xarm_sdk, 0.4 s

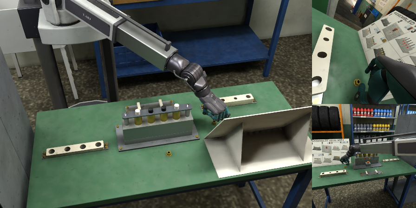R 624 561 34, 1 0 -100, 66 75 0, 15, tips 17 24 104, 17 72 105, 6 36 87, -8 31 78, -18 33 70. Base. Camera 1531 130 1014, -72 14 -68, 21 98 -1
arm.set_servo_cartesian([624.2, 561.3, 33.9, 179.7, 0.7, 138.9])
arm.set_gripper_position(139)
arm.move_thumb(16.9, 23.8, 103.6)
arm.move_index(17.3, 71.9, 105.1)
arm.move_middle(6.1, 36.2, 87.1)
arm.move_ring(-8.5, 31.1, 78.5)
arm.move_little(-18.4, 32.5, 70.4)
base.move(0.0, 0.0, 0.0)

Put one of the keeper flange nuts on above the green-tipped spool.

arm.set_servo_cartesian([623.9, 560.7, 13.5, 179.5, 0.4, 139.4])
arm.set_gripper_position(137)
arm.move_thumb(17.7, 23.7, 104.3)
arm.move_index(17.2, 71.9, 105.0)
arm.move_middle(6.1, 36.3, 87.2)
arm.move_ring(-8.4, 31.1, 78.2)
arm.move_little(-17.9, 32.0, 70.9)
